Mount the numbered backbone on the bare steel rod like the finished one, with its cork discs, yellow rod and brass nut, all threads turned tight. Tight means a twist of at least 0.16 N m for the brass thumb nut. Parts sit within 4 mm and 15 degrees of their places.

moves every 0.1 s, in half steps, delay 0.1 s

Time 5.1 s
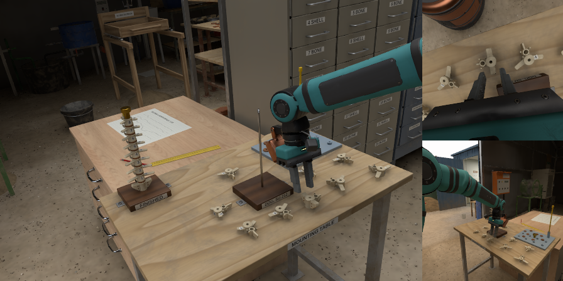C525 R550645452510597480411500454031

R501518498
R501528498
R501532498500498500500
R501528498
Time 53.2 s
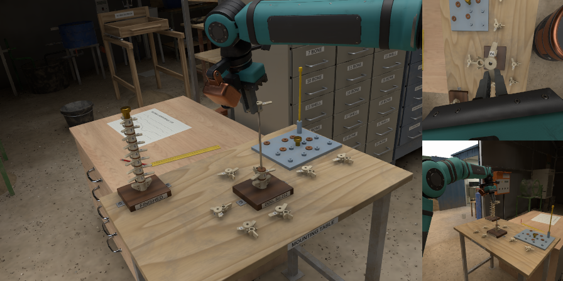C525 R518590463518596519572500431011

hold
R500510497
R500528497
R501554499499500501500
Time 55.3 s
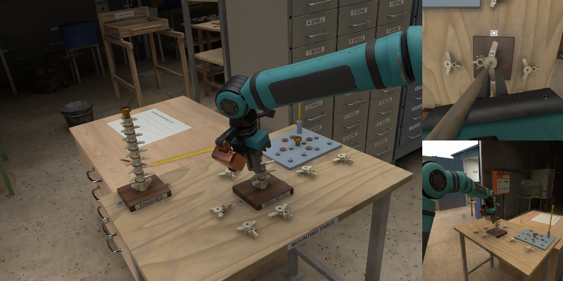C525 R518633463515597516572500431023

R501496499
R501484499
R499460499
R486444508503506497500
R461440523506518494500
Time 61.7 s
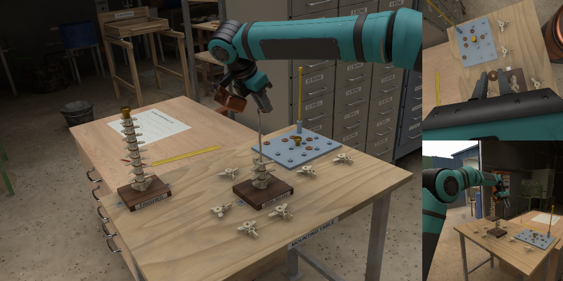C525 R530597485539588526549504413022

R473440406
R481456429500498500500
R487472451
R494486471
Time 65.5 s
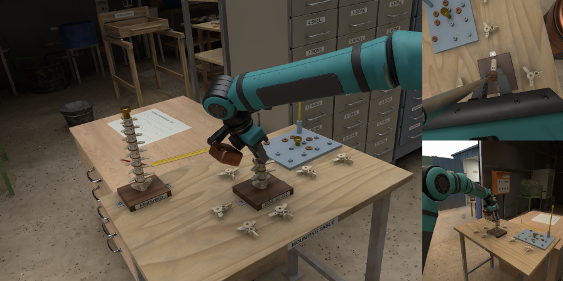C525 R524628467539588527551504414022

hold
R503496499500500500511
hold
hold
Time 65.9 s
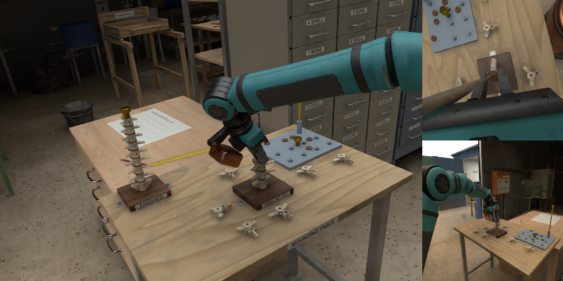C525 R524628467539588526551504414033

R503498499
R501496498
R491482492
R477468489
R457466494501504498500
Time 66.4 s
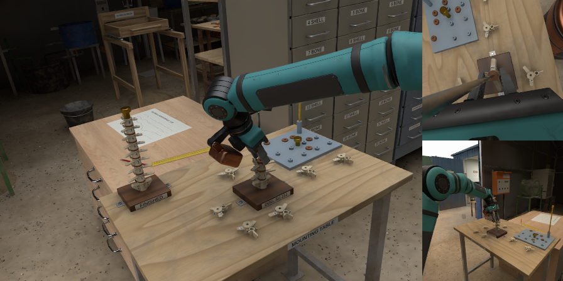C525 R523627467539588526551504414033

R440472507502510497497
R425492530501518494500
R416510552501524494500
R423536573499530493500
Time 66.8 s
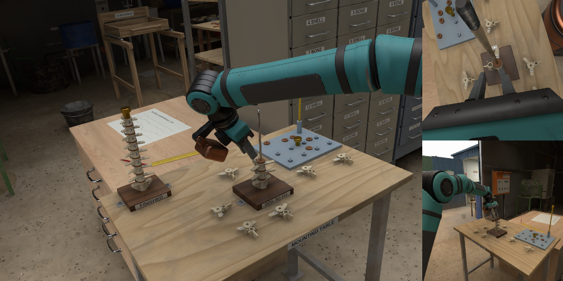C525 R514623468541588525546503412030

R438556583499532493500
R452574588499532493500
R459582583498528493500
R463580572500524494500
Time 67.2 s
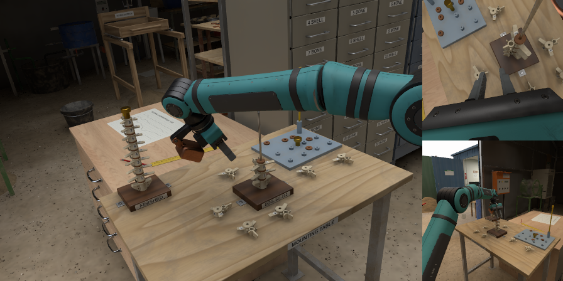C525 R501633483549586515528501404030

R468572558500520494500
R475554537501514496500
R485538524500510498500
R494518511
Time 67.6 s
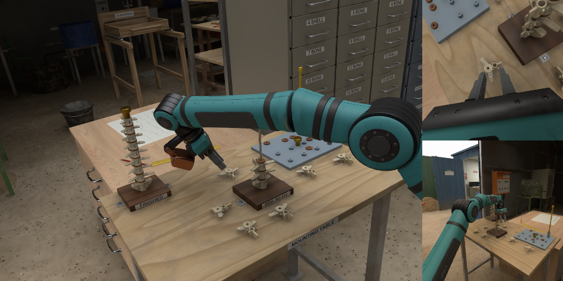C525 R496644492553584509517500402030

hold
hold
hold
R502512500
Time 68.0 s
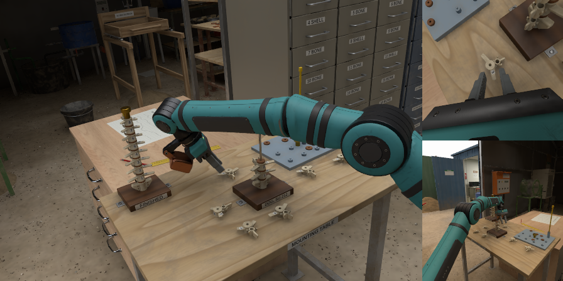C525 R495647493554584508515500401030

R502524500
R502532500
R502530500
R502518500
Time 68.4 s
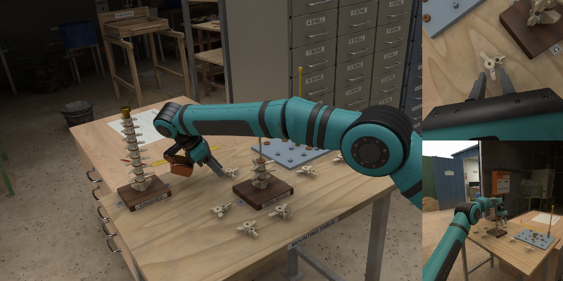C525 R495651493554584508515500401030

R502508500500500500470
hold
hold
hold
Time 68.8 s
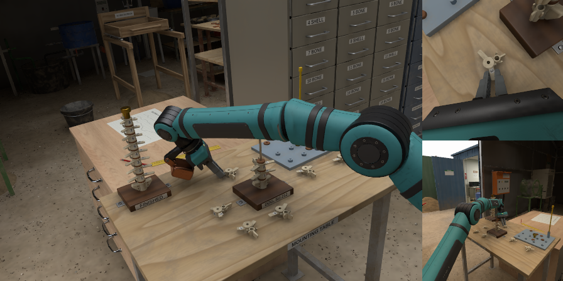C525 R495653493554584508515500401010

R502494498
R503476492500504502500
R504456484499508506500
R507432465500520512500
R509418447499534520500
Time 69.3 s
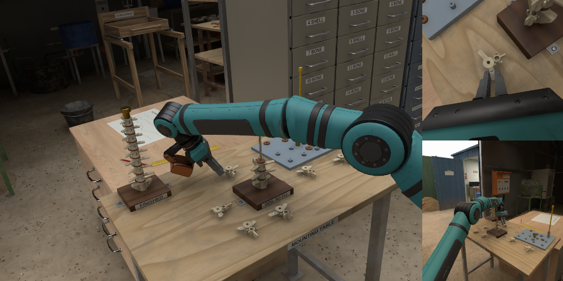C525 R495649492553585506512500401010

R509406435502552524500
R507400430501566526500
R506404438503578522500
R503412447504584518500
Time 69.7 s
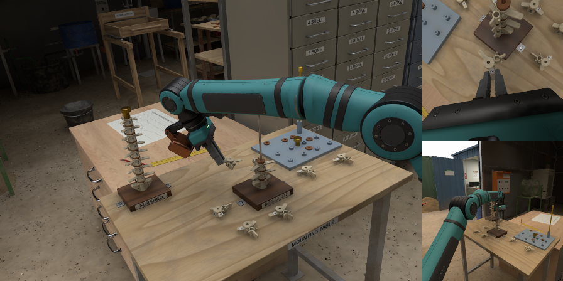C525 R496631480538592491475501403010

R504420460504586514500
R509424468504586509500
R515426478502588503500
R524426485500590500500
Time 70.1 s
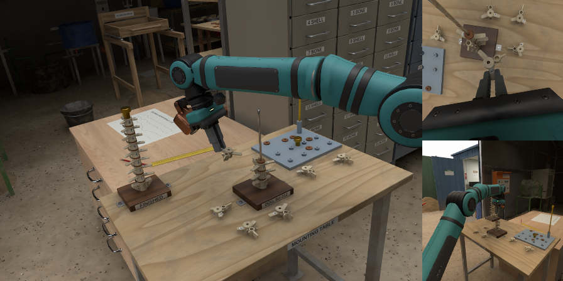C525 R497620474525594478435500424010

R530424490497590500500
R539422492496588499500
R548418493494588499500
R552416493492588499500
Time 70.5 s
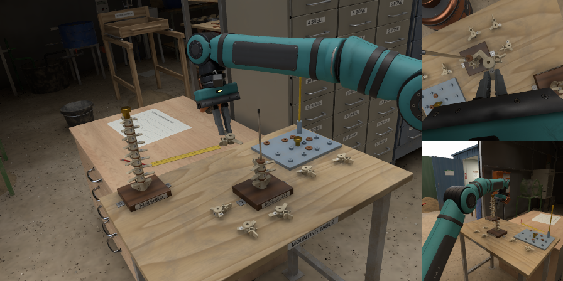C525 R502607472511594467405500468010

R558416493490588499500
R560418491488586500500
R560426492488586502500
R559434490488586504500
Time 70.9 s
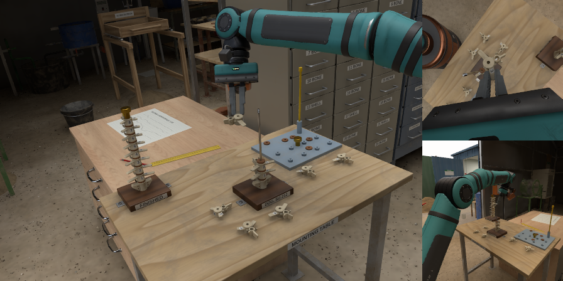C525 R511593471492591460402500520010

R557446489489586505500
R554456490490586506500
R549470492491586508500
R546482495492586509500
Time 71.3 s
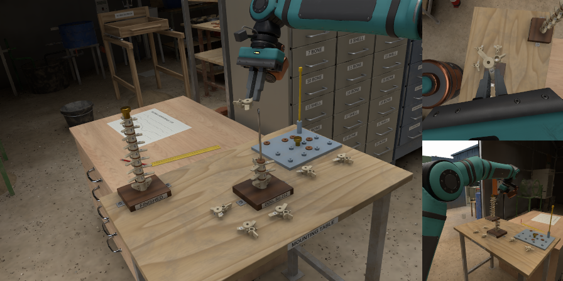C525 R522584470466588466429500571010

R540494494493578510500
R535504497495566509500
R525510496498548508500
R519512498500532504500
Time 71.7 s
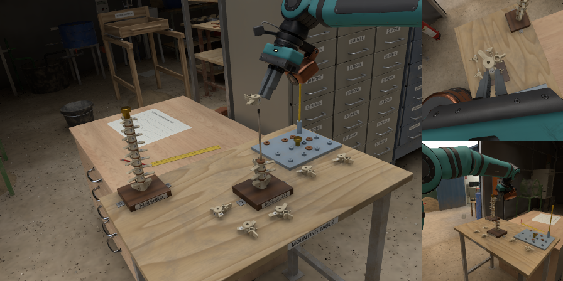C525 R528584469450584480464500593010

R510508497499518502500
hold
R501500498500502500500
hold
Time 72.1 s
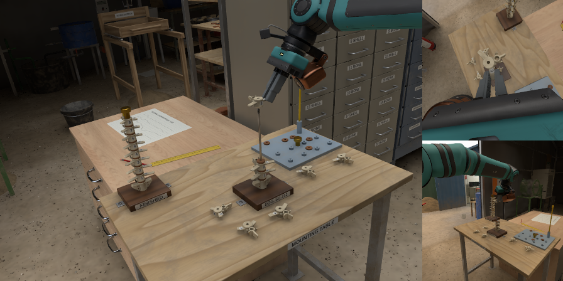C525 R529586469448584484472500596010

hold
hold
hold
R499496496
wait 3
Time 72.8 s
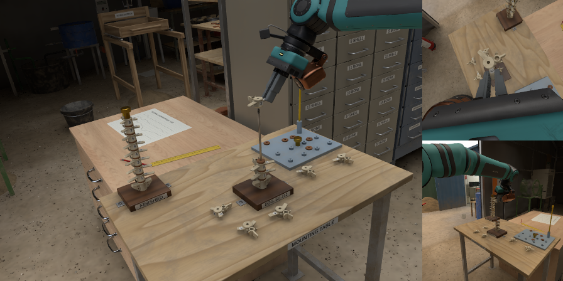C525 R529586469448584484471500596010

hold
R502500499499502504500
R502504499498502506500
R502508499498502506500
R501512498499502504500
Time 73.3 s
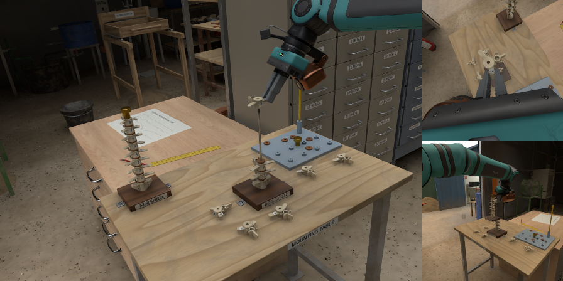C525 R529586469446583484472500596010

R502514499
R504512499
R504506499
hold
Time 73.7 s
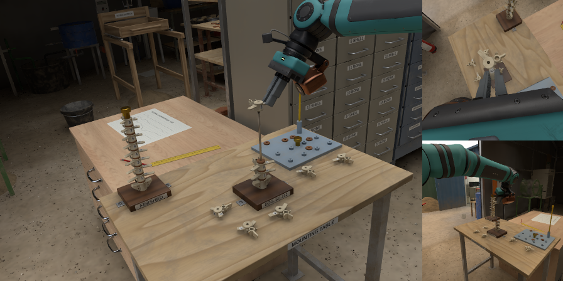C525 R529589469445582484473500596010

hold
hold
R502514499
R502532499
R501562498501500498500
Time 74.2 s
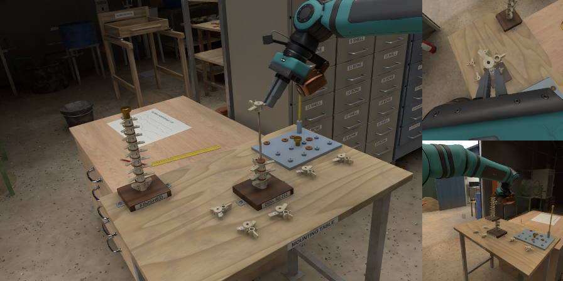C525 R529590469445582484473500596010

R501588498501500496500
R501610498
R501620498501500496500
R501616498501500496500
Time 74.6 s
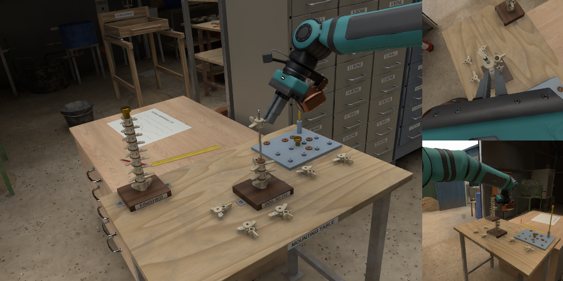C525 R529603469446582484473500596010

R501602496
R501578496503500497500
R501552496
R501526498
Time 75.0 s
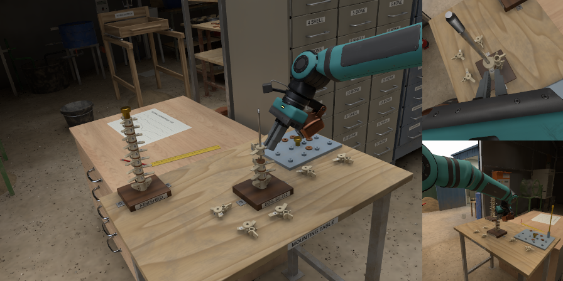C525 R529623469447584485473500596010

hold
hold
hold
hold
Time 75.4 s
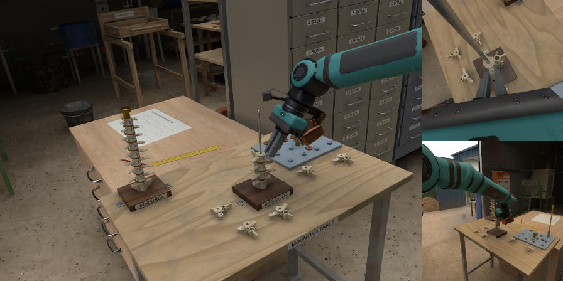C525 R529626469448584485473500596010

R501496498500500500516
hold
hold
hold
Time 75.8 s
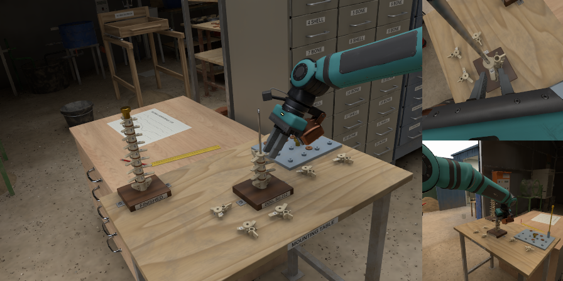C525 R529626469448584485473500596026

R502492499
R502472499
R506458502500494500500
R515466513500480500500
R528486525501462498500
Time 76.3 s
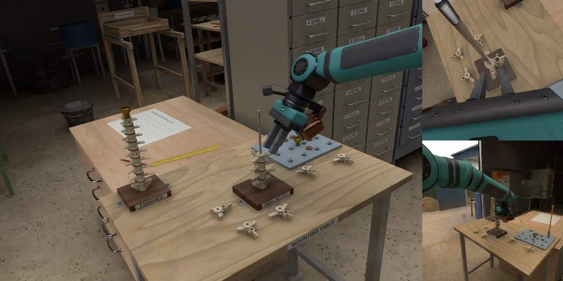C525 R529621469448584484471500596026

R541506541501442498500
R553516551501428498509
R560522559501418498500
R561526564502414497500
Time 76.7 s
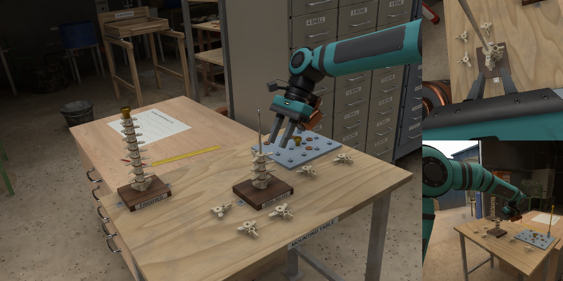C525 R536622476457585468440500580035

R562528566503412497500
R562530568503412497500
R560532570503412498500
R560536570504414498500
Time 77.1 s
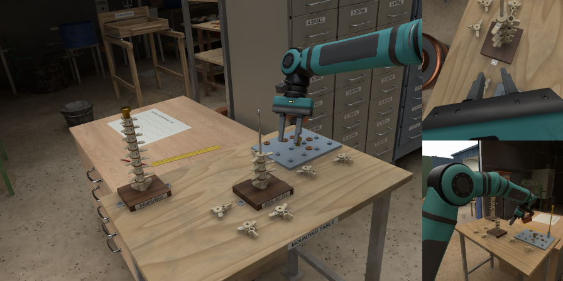C525 R547628488479586453408500539035

R560538572504414499500
R559540573504412499500
R558540575504412500500
R556542575504412500500
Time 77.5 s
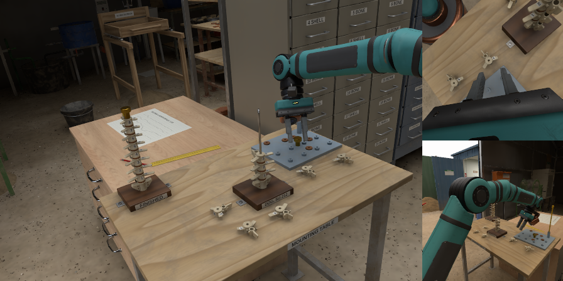C525 R559636503508587451402499482035

R555540575504416501500
R553540572504420499500
R546536563504430500500
R537532551503442499500
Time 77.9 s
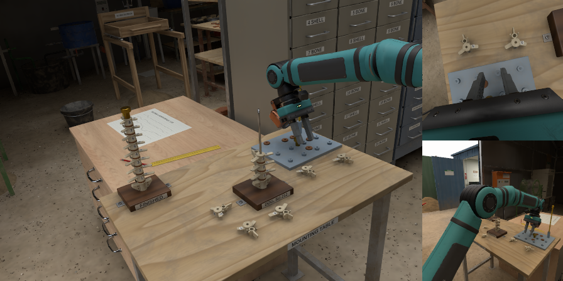C525 R567642515527588460418499443035

R526524535503458500500
R515518522503474500500
R508508509
hold
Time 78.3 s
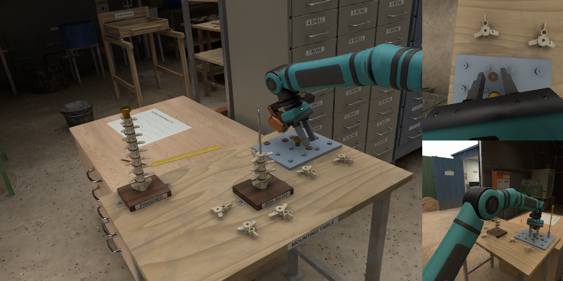C525 R571647521535588469434500425035

R502498499500498500500
hold
hold
R500506497
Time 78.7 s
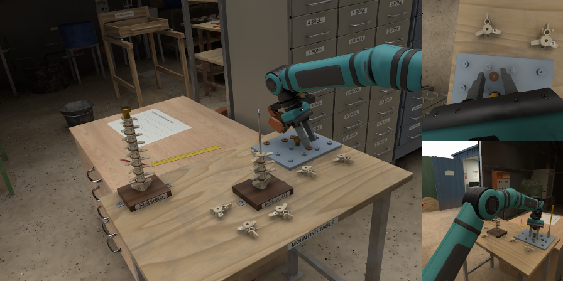C525 R571647521536588469435500424035

R500514497
R500520497
R500518497
R500512497
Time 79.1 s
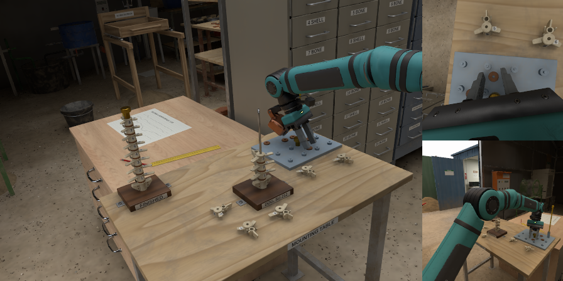C525 R571650521536588469435500424035

R500504497500500500497
hold
hold
R502496499501500502497
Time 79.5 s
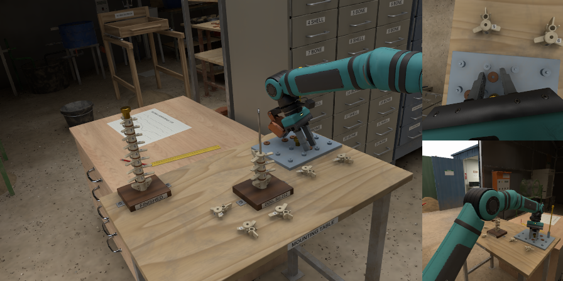C525 R571651521536588469435500424032

hold
R502496499500500500497
hold
R500498497500500500497
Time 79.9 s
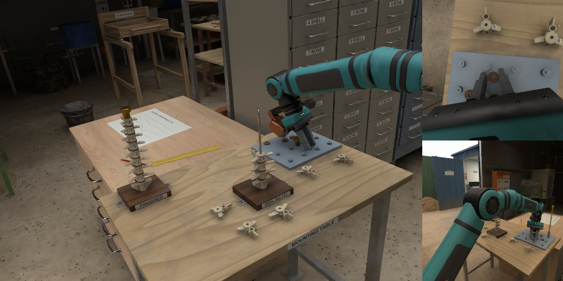C525 R571651521535588469435500424026

hold
R500496497502500499497
hold
hold
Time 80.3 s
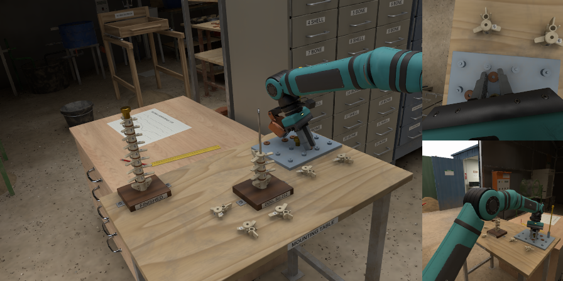C525 R571651521536588469435500424023

R500494497
R496476493501498502500
R491456487501494502500
R478430468501486502500
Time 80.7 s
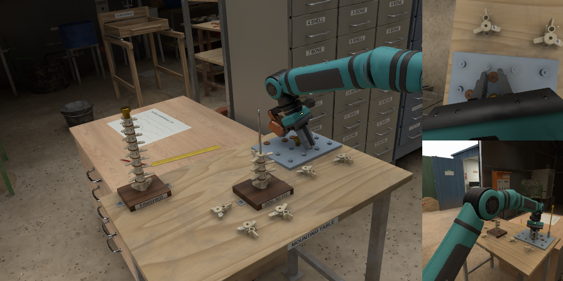C525 R571648520536588470436500423023

R467412452500478500500
R456400435500470500500
R449394428502464499500
R444396424503458501500
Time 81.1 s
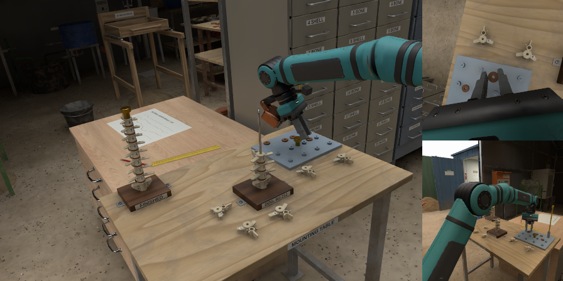C525 R565635513539589475447500415023

R439398424502456499500
R437398424502454499500
R434398426504456498500
R433400423504454499500
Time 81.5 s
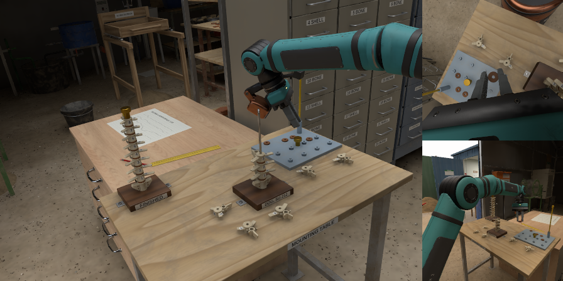C525 R555618500545589488471502404023

R431406421501454498500
R428414416502452498500
R425418414500452498500
R426422414500452500500
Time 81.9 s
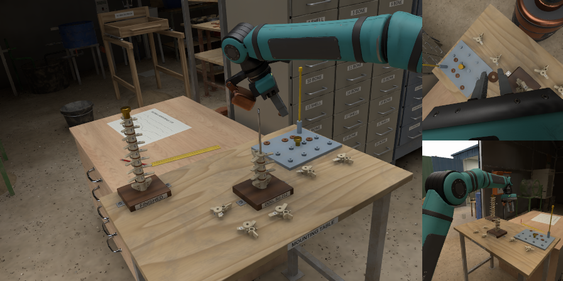C525 R542602487547588502499503400023

R426428416500454500500
R435438423500460502500
R444450436502466500500
R460466454500474500500
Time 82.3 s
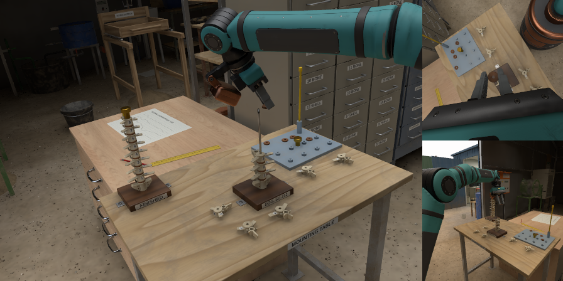C525 R529589471544588516527504404023

R472480467500482500500
R487490483
hold
hold
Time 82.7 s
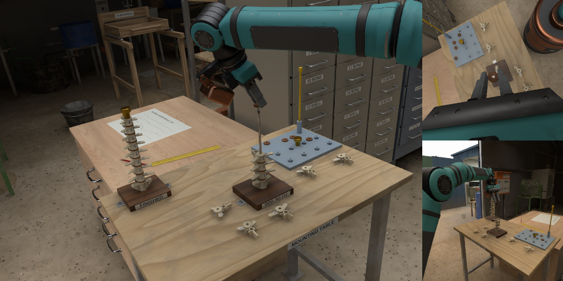C525 R525587467543588520535504406023

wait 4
R504498501
hold
hold
hold
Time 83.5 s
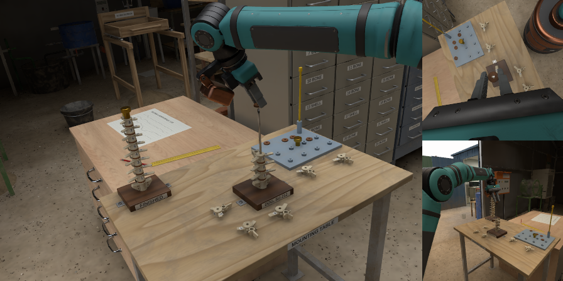C525 R525587467543588520535504406023

R503502499
R503506499
R503510499
R503510499
R503510499
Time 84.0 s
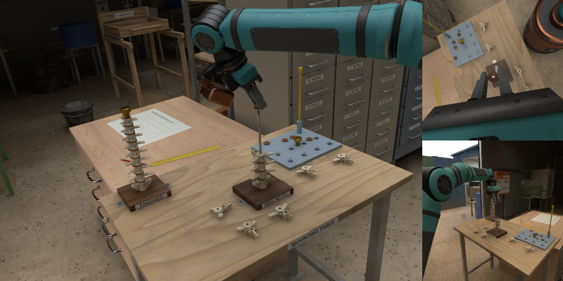C525 R525588467543588520535504406023

R502508501
R502506501
hold
hold
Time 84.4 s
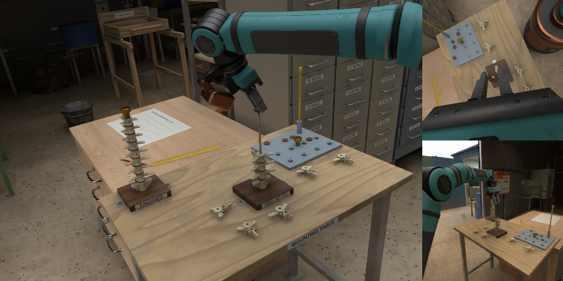C525 R525590468543588520535504406023

hold
R503510499500500500496
R503526499
R503552499
R503572499
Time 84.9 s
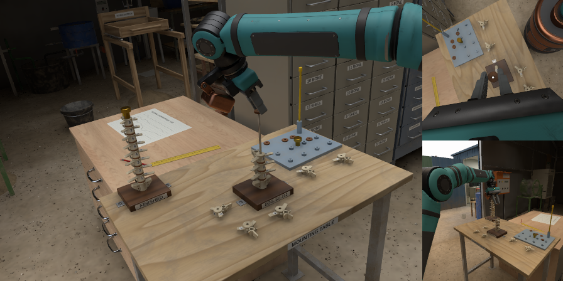C525 R525592468543588520535504406022

R503592499
R503602499
R503600499
R501586498
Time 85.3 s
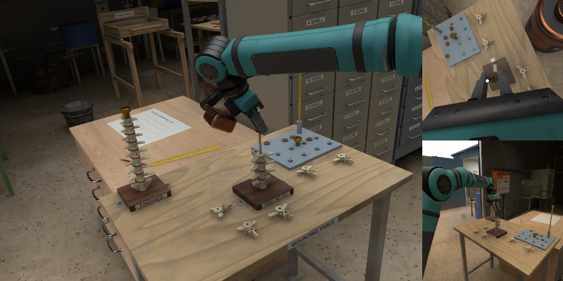C525 R525607467543588520535504406022

R501564498499500502496
R503542499
R502522501
hold
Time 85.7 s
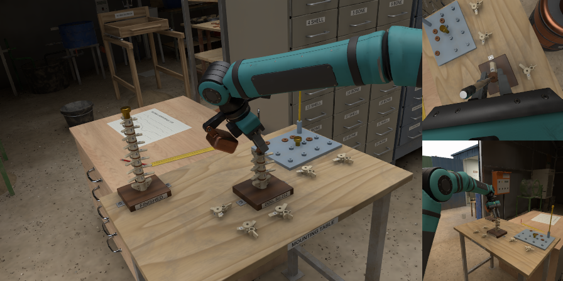C525 R525620467543588520535504406022

hold
hold
hold
hold
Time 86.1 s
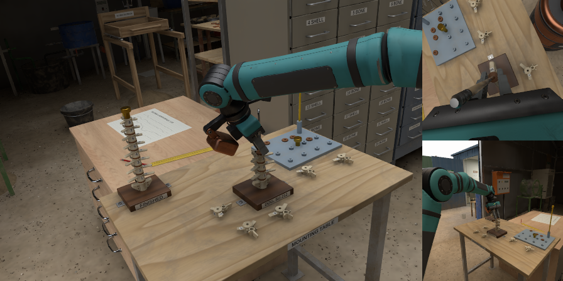C525 R525621468543588519535503406022

R503498499500500500512
hold
hold
hold
